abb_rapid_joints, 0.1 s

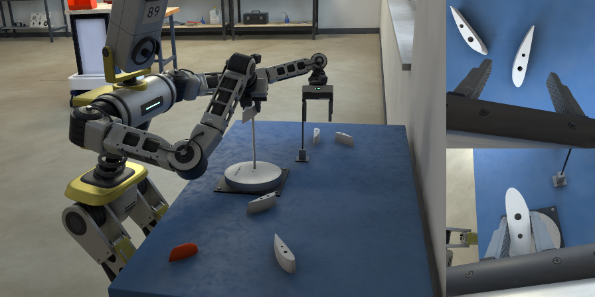R joints 75 0 -45 92 -93 95 -17, 374 132 235, -15 65 -74, 98 21 -1, 29. L joints 70 63 -43 40 -95 106 -98, 455 557 77, 11 -39 -92, -96 -27 0, 80. Torso joints 305. Base. Camera 958 -1252 681, -42 84 -36, 90 43 -5
T_ROB_R: MoveAbsJ [74.9,-0.4,-44.5,91.6,-92.9,94.9,-17.0], vmax, fine, tool0;
T_ROB_R: g_MoveTo 28.7;
T_ROB_L: MoveAbsJ [69.9,63.1,-42.6,40.3,-94.7,105.6,-98.0], vmax, fine, tool0;
T_ROB_L: g_MoveTo 80.0;
Set_torso [304.9];
Set_base [0.0,0.0,0.0];

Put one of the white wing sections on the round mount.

T_ROB_R: MoveAbsJ [74.3,-1.5,-45.5,90.9,-93.8,93.6,-18.0], vmax, fine, tool0;
T_ROB_R: g_MoveTo 0.0;
T_ROB_L: MoveAbsJ [69.9,63.1,-42.6,40.4,-94.6,105.6,-98.0], vmax, fine, tool0;
